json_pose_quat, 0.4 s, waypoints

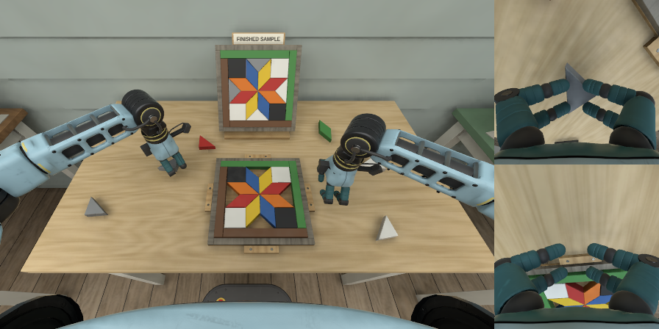R 401 -227 48, 0 0 -100, -100 9 0, 25, tips 19 -21 109, 19 20 109, -19 20 108, -19 -20 109. L 488 231 44, 1 0 -100, -78 -63 -1, 14, tips 19 15 109, 19 -16 108, -19 -16 109, -19 16 109. Base. Head 0 55. Camera 125 0 567, 57 0 -82, 0 -100 0
{"right": {"position": [0.401, -0.227, 0.048], "rotation": [0.000, -0.674, 0.739, 0.003], "gripper": 0.025, "thumb": [0.019, -0.021, 0.109], "index": [0.019, 0.020, 0.109], "middle": [-0.019, 0.020, 0.108], "ring": [-0.019, -0.020, 0.109]}, "left": {"position": [0.488, 0.231, 0.044], "rotation": [0.004, -0.902, 0.431, -0.003], "gripper": 0.014, "thumb": [0.019, 0.015, 0.109], "index": [0.019, -0.016, 0.108], "middle": [-0.019, -0.016, 0.109], "ring": [-0.019, 0.016, 0.109]}, "base": [0.000, 0.000, 0.000], "head": [0.000, 0.960]}

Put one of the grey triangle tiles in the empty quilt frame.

{"right": {"position": [0.479, -0.355, 0.045], "rotation": [0.001, -0.667, 0.745, -0.001], "index": [0.019, 0.021, 0.109], "ring": [-0.019, -0.021, 0.109]}, "left": {"position": [0.452, 0.161, 0.043], "rotation": [0.005, -0.962, 0.271, -0.001], "gripper": 0.000, "thumb": [0.019, 0.012, 0.106], "index": [0.019, -0.009, 0.104], "middle": [-0.019, -0.008, 0.104], "ring": [-0.019, 0.008, 0.104]}, "base": [0.000, 0.000, -0.001]}
